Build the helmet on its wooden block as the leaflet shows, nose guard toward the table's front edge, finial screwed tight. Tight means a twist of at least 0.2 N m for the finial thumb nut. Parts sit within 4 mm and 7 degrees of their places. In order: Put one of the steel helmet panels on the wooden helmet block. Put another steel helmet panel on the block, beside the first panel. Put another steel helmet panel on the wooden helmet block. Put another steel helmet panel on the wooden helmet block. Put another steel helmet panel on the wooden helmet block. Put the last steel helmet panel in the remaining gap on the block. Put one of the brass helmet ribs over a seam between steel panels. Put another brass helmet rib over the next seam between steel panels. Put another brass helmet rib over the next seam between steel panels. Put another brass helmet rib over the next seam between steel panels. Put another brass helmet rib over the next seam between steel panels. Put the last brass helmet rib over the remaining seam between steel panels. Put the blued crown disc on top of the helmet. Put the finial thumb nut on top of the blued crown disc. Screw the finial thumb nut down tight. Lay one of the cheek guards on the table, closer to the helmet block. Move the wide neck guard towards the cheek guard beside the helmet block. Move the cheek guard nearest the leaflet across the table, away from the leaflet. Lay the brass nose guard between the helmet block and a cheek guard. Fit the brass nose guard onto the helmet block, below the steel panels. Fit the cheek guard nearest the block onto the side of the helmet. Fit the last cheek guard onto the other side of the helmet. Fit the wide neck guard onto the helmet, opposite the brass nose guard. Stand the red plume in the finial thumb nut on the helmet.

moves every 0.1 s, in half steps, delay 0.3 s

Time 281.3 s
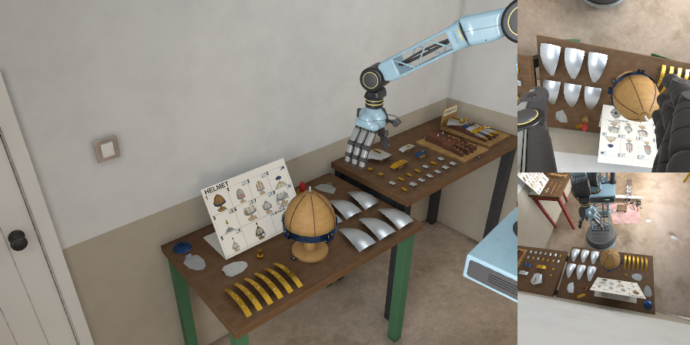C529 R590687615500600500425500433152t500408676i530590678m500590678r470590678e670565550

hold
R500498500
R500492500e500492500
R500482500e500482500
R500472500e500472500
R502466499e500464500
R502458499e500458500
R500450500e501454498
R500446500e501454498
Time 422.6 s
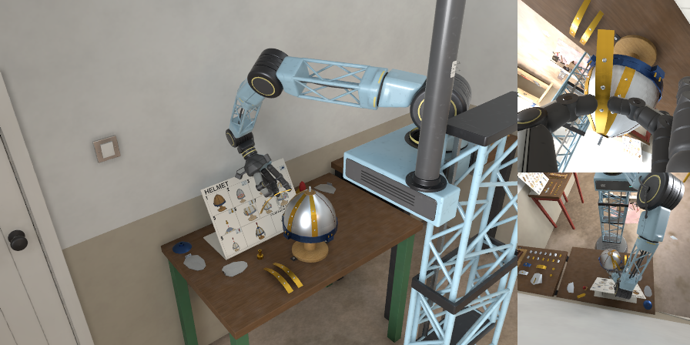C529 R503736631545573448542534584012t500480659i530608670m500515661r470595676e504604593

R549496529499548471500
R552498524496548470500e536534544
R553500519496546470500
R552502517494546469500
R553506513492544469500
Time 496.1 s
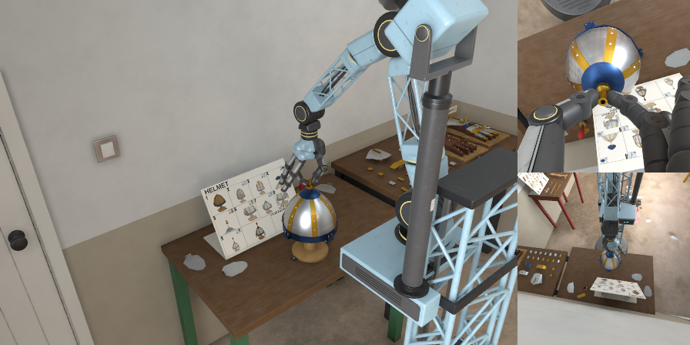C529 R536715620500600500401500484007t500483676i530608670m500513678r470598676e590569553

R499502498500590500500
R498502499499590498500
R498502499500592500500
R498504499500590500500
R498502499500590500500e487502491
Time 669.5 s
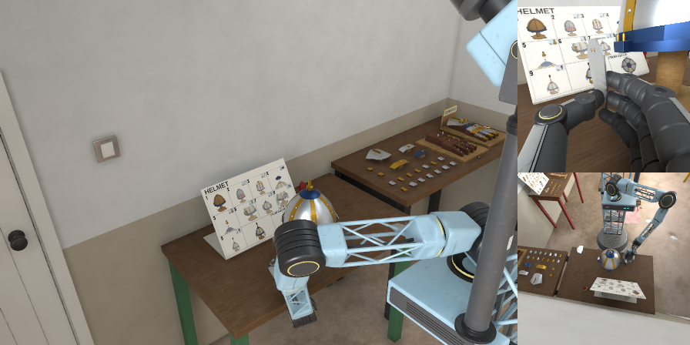C529 R506782590481497598597517519000t500490675i530507677m500510678r470503677e515679474

hold
hold
Rt500510496i500495498m500489495
R502498499
R505492503502496499500
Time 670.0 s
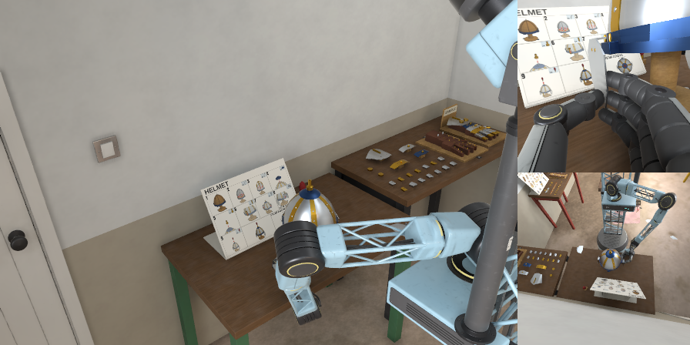C529 R510782593481497598596518520000t500490675i530507677m500510678r470503677e515681475

R510486506501494498500
R513488509
R513492509
R510498508
R510498506
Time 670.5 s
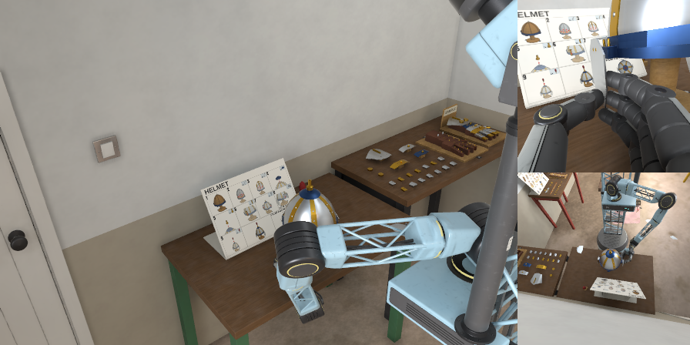C529 R511781594478496598596517522000t500489675i530507677m500510678r470503677e515681474

R507500504
hold
hold
hold
R502502501499496498500
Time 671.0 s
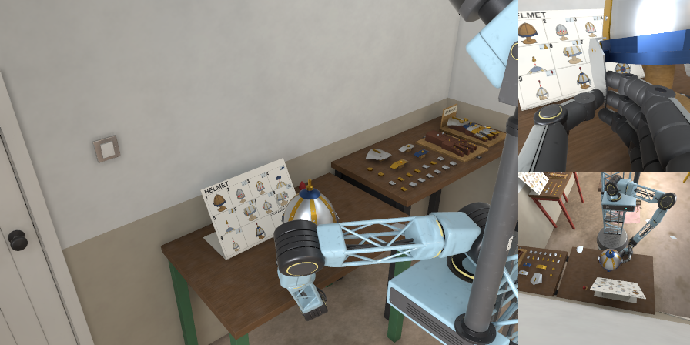C529 R513780595478496597596517522000t500489675i530507677m500510678r470503677e515680475

R502504501499494498500
R502506501
R500506500
R502506501
hold
hold
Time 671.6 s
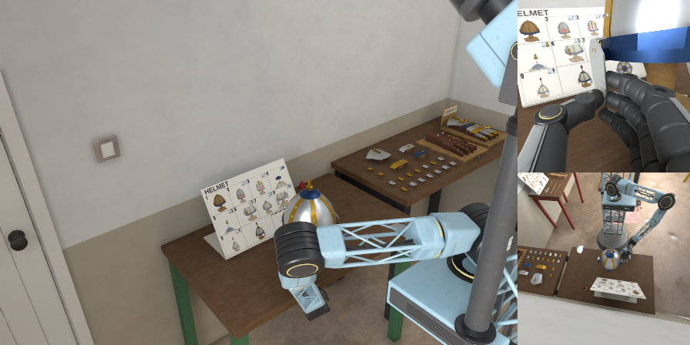C529 R513781595475497597596516525000t500489675i530507677m500510678r470503677e515682475

hold
R500504500
R500508500
R500508500
R500504500
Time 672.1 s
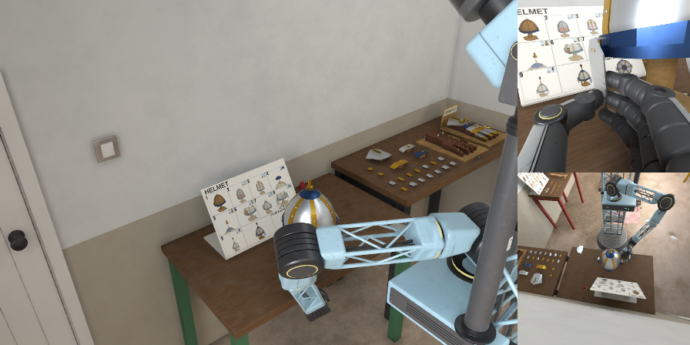C529 R513782595475497597596516525000t500489675i530506677m500510678r470503677e514682475

hold
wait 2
Rt500505498i500497499m500495498r500497499
Rt500500499i500499500m500499500r500499500
Rt500499500i500501500m500501500r500501500
hold
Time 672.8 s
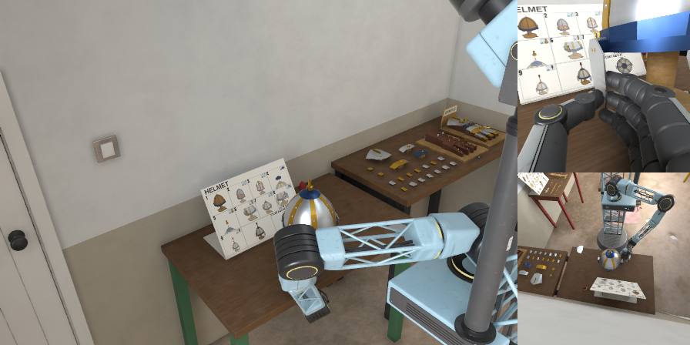C529 R513783595475497597596516525000t500489675i530506677m500510678r470503677e514684476

Rt500499500i500502500m500501500r500502500
Rm500501500
Rt500495500i500505500m500505499r500505500
Rt500490500i500509500m500509499r500513500
Rt500489501i500512501m500509500r500515501
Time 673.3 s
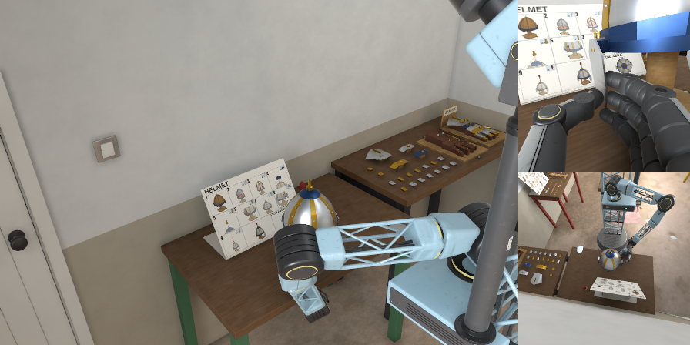C529 R513783595475497597596516525001t500488675i530508677m500512679r470505678e514684476

Rt500493500
Rt500496500r500507500
Rm500501500r500503500
R506500492
R517500477
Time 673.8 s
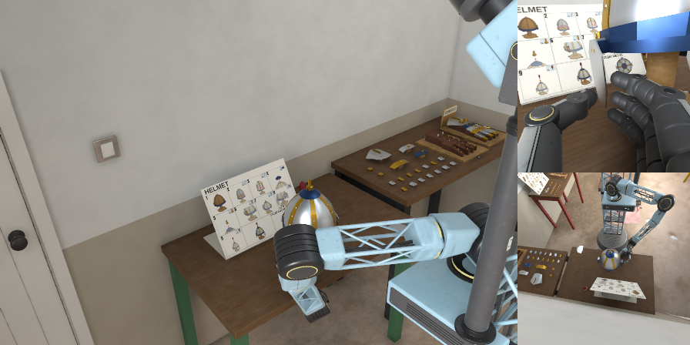C529 R513783595475497597596516525020t500478676i530519678m500521678r470519678e514684476

R523500463e505502470
R528498456
R541496452t500498500i500503500m500502500r500502500
R563494448502500501500
R585488455503500503500i500502500e507512463
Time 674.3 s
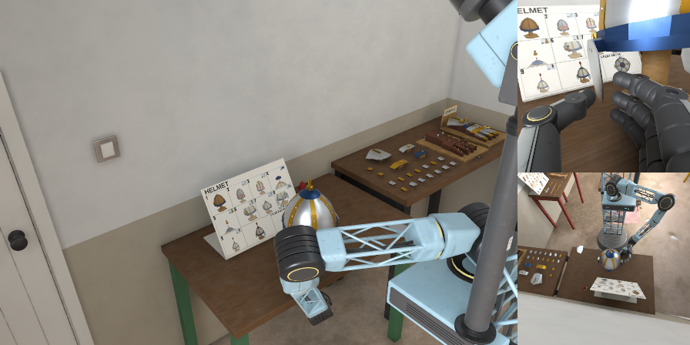C529 R516784591475497597595516525022t500476676i530521678m500522678r470521678e515684473

R604478471503500503500e507522471
R612470487501500504500e504520484
R615464499502500506500
R614462509500502506500
R612464524496504507500e494522524
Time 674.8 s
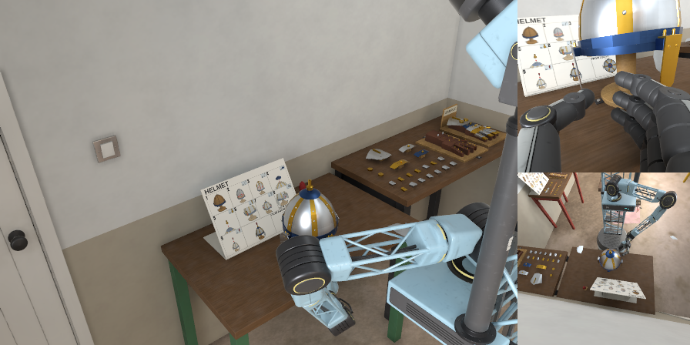C529 R533781580475496597595517526025t500475676i530523678m500523678r470523678e516685464

R605470545491506515500e490522548
R597484563487508522500e485524578
R587498579484510527500e486524603
R579508589483512529500e489522617
R566510578486512526500e495512615
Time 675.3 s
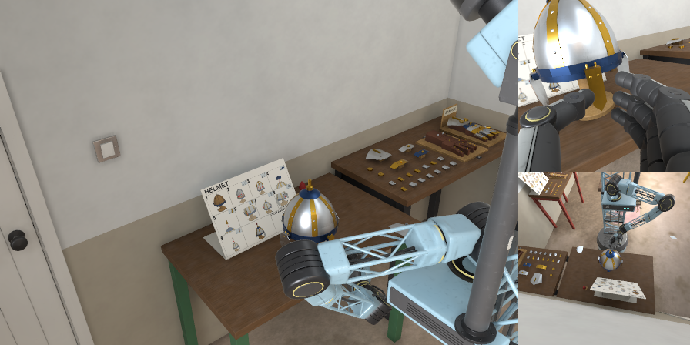C529 R562772584476497597594525524026t500475676i530523678m500523678r470523678e515690468

R548510556491508519500e498500604
R531506537493506514500
R525506531493504512500e510458632
R525504531492504510500e522446655
R528506536493504512500e531448659
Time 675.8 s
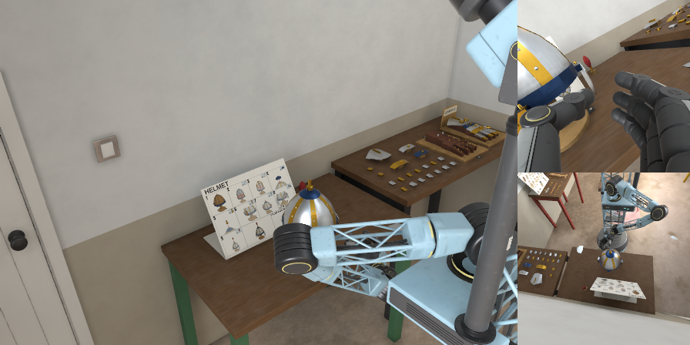C529 R580774602483504599587548513026t500475676i530523678m500523678r470523678e513695495

R530508536493502512500e541462648
R530508529493500512500e547468639
R533502533493500512500e553464633
R533506533491500515500e560468625
R533506533491500515500e563472616
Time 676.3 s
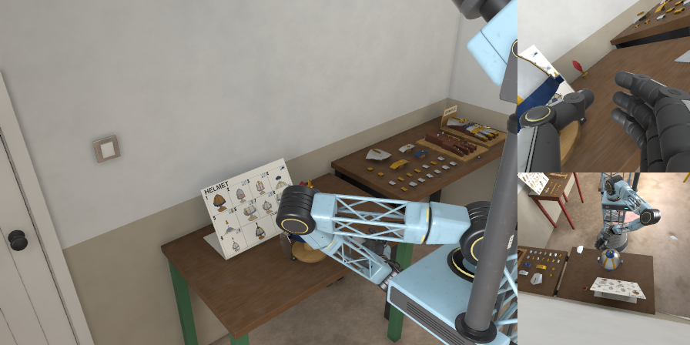C529 R587776610487508599582557506026t500474676i530523678m500523678r470523678e519685529

R537506532491500515500e571472614
R540506527489498515500e582468617
R540506527488498516500e591468611
R542504526488498518500e593468602
R542504526490496517500e595474595
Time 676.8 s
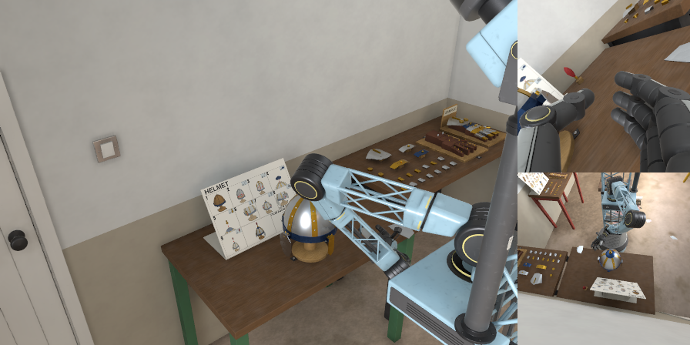C529 R596777619487513598574567501026t500474676i530523678m500523678r470523678e535677560

R543504522491494519500e603478593
R544502519489494521500e616482587
R545500515490492523500e619480583
R545500515490492523500e621478574
R547500515492490523500e623484567
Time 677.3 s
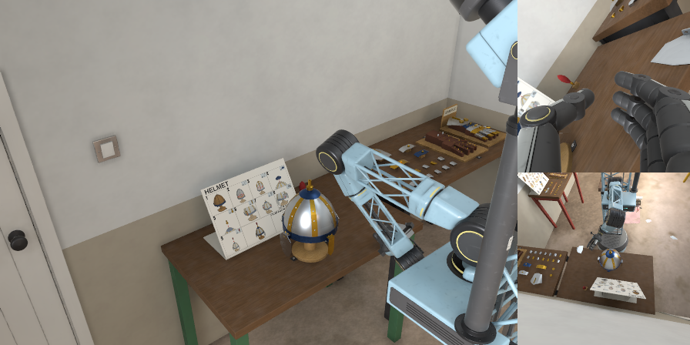C529 R607779625483520597563577495026t500474676i530523678m500523678r470523678e559670586

R549498514494490524500e630492561
R553498511496490526500e635500556
R554498511496488526500e641502548
R556500508498488525500e639506540
R557504504498488523500e630514530
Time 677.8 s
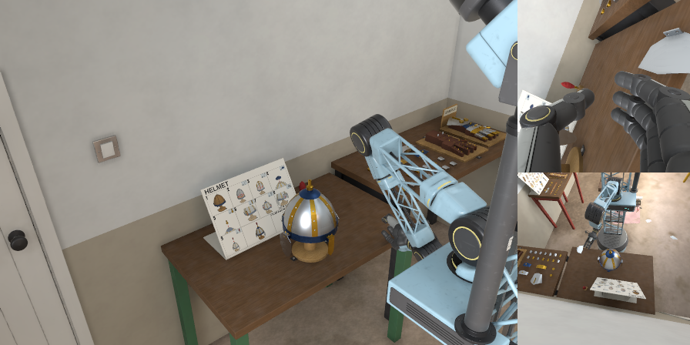C529 R619779629473523594546588492026t500474676i530523678m500523678r470523678e590665605

R554510500500488523500e628522524
R553512498501488520500e637520518
R553512498501488520500e639520509
R553522490499486521500e639526503
R555536479499482521500e638546497
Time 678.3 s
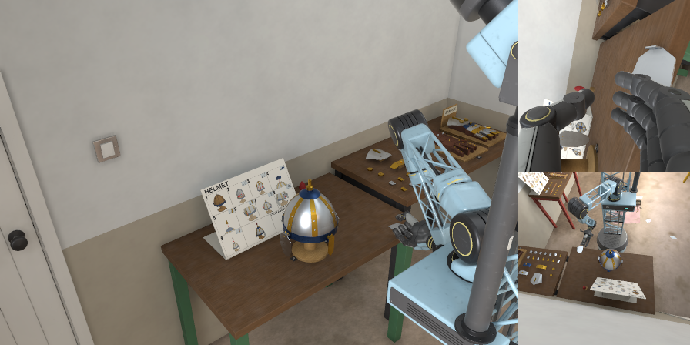C529 R632779630461517591526596493026t500474676i530523678m500523678r470523678e625668614

R556546471499482519500e628560491
R542542472498484515500e608548486
R525536477497486511500e585530486
R511522485e559516487
Re537500490
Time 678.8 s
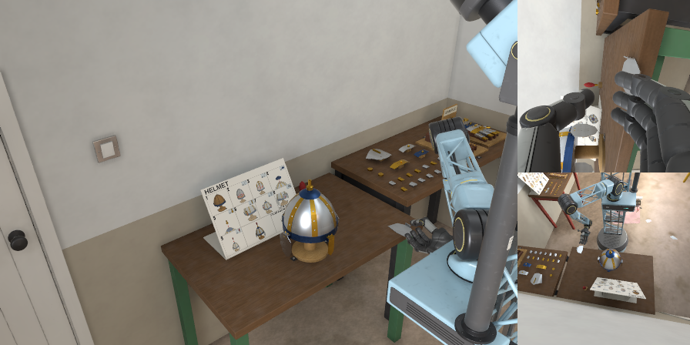C529 R646786626449508586509600496026t500474676i530523678m500523678r470523678e660677614

R499502498
hold
hold
R500500500500498500500
hold
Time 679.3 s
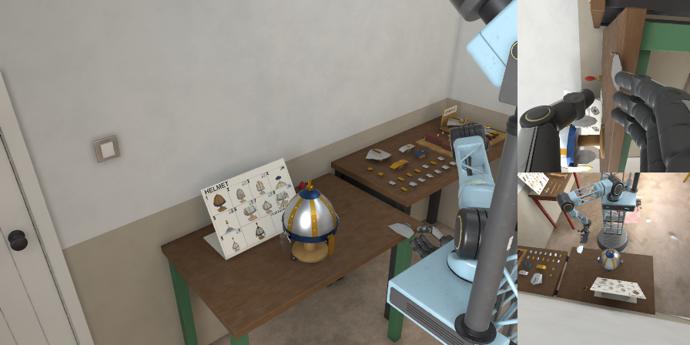C529 R649791623444507582504600495026t500474676i530523678m500523678r470523678e674681611

R500500500
R499502502
R492514510e519502495
R486528518e541506489
R482534525e550512485
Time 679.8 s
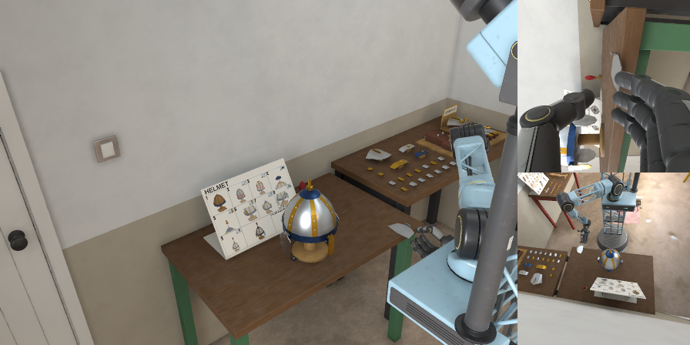C529 R649791623443507582504600495026t500474676i530523678m500523678r470523678e674681611

R480532526e549512483
R480522526e545500484
R482508525e543492483
R484502525e533490485
R485502522e522490490
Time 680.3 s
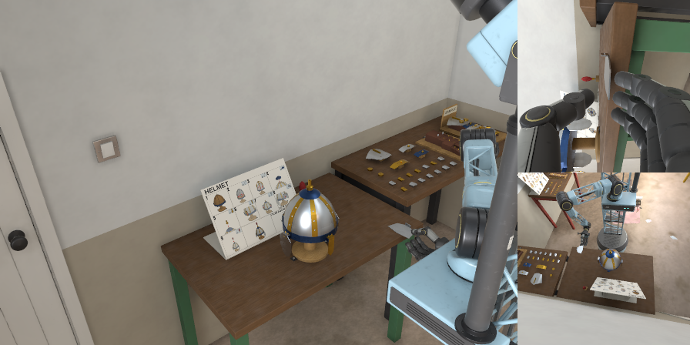C529 R646798628443506582504600495026t500474676i530523678m500523678r470523678e683684609

R489498513
hold
hold
R500500500499500498500t500501500i500498500m500498500r500498500
Rt500504500i500495500m500495500r500495500
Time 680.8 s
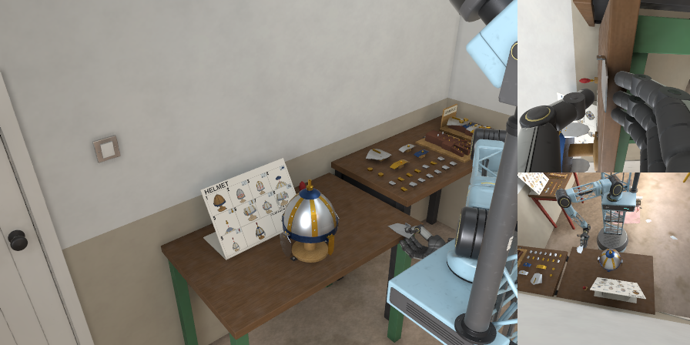C529 R642799633443506582504600495026t500474676i530523678m500523678r470523678e690682605

Rr500495500
Rt500504500i500495500m500495500r500495500
Rt500504500i500495500m500495500r500495500
Rt500504500i500495500m500495500r500495500
Rt500504500i500495500m500495500r500495500
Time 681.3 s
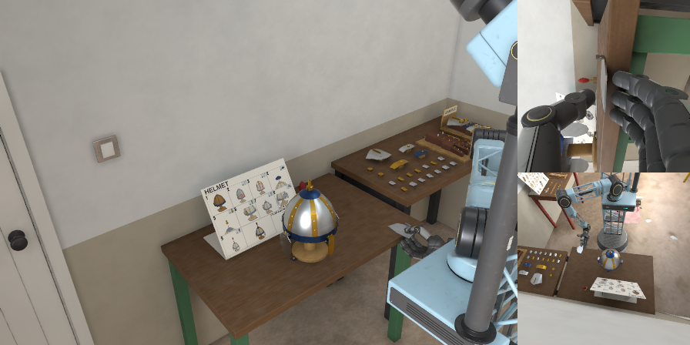C529 R642799633443507582505600494020t500477676i530520678m500520678r470520678e690682606

Rt500504500i500495500m500495500r500494500
Rt500504500i500495500m500495500r500494500
Rt500504500i500495500m500495500r500494500
Rt500504501i500495500m500495500
Rt500504501
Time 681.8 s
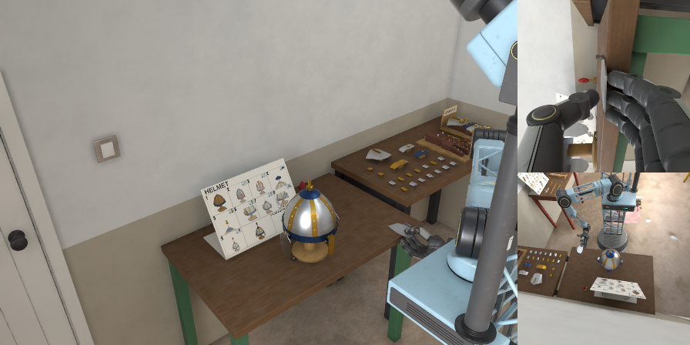C529 R642799633443507582505600494008t500482675i530513678m500513678r470513678e690682606

R500498500t500505501i500499500
R500490500t500506497i500496498m500496498r500496498e514492492
R502480499t500512493i500492496m500491496r500493497e526478487
R505466495t500517490i500489495m500487494r500490496e541468477
R506458490i500491496e555462467
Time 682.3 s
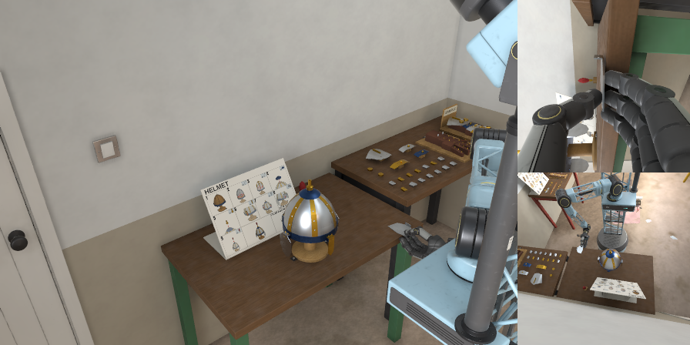C529 R642799633443507582505600494000t500487677i530509679m500509679r470507678e690682606

R509462487i500493498m500485494r500495498e557464464
R508466492i500495499e539470473
R503480495
hold
R500498500
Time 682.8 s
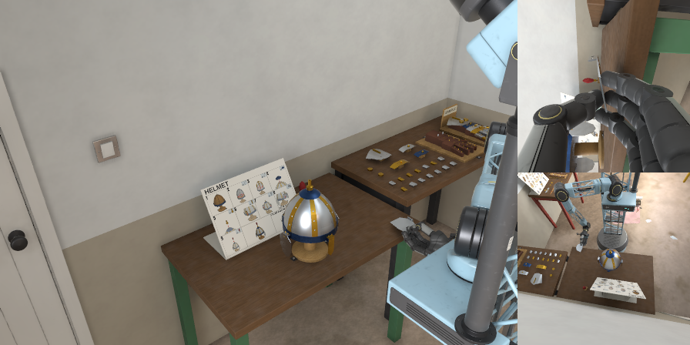C529 R643791632444508582505600494000t500490674i530504676m500510679r470497674e700675599

hold
hold
hold
R481490507510490497500
R460478515519482493500
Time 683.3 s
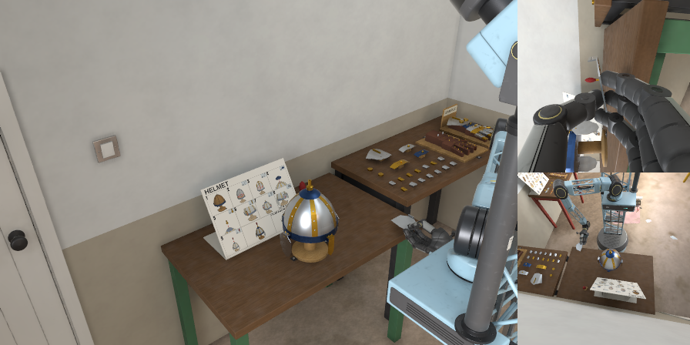C529 R643789631443507582505600494000t500490675i530504677m500510679r470497674e702672598

R434468524526472487500
R418462528533466485500t500515493i500496498m500484493
R407462533537460484500
R404466536540460485500
R402470536540460485500
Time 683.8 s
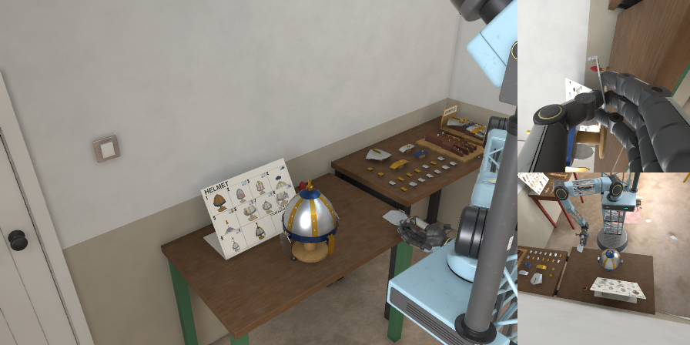C529 R634784634432501573511599509000t500490675i530504677m500510679r470497674e697670600

R402476536540460487500
R401480538540460487500
R399484541541460489500
R397486541541460491500
R397488541542462493500
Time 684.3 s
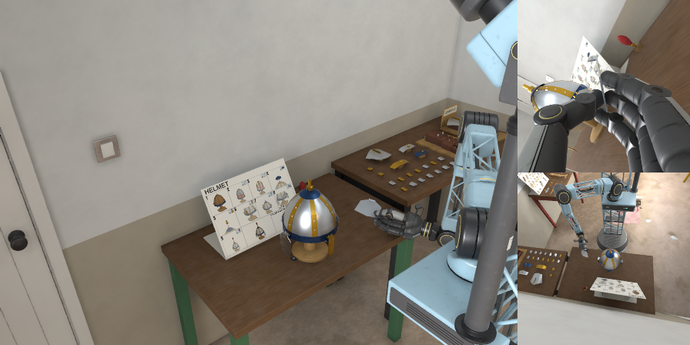C529 R608776643410490543513587547000t500490675i530504677m500510679r470497674e678667608

R397490539544464495500
R399494539545464497500
R399498539544464501500
R398500537544464503500
R398500537545466505500t500514493m500483492
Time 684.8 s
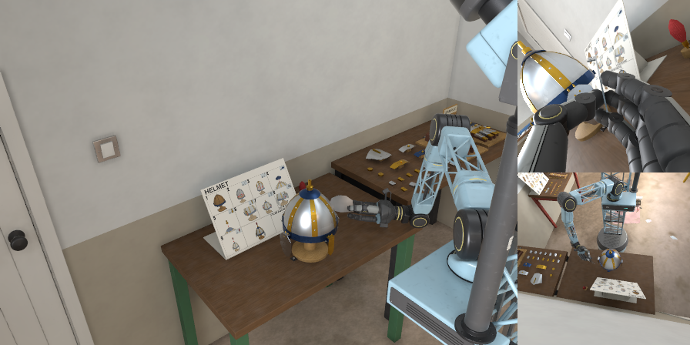C529 R582773653401488505496563578000t500490675i530504677m500510679r470497674e657670614

R401500538545466505500
R406504537542470503500
R410504534540472504500
R416502526538474504500
R421500521536478505500
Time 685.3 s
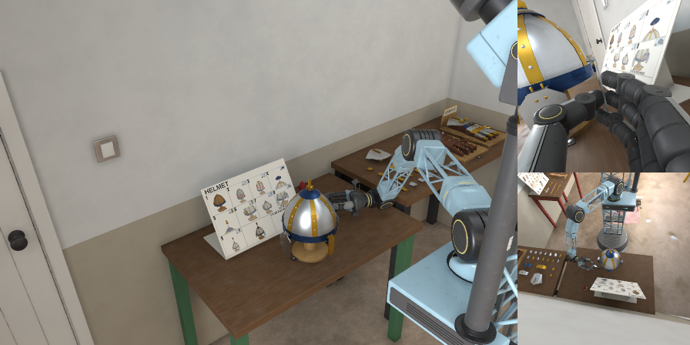C529 R556773662406491468466528590000t500490675i530504677m500510678r470497674e635684617

R433500503526486504500
R443500486513494503500
R451500471
R453498469
R457498470e485476500
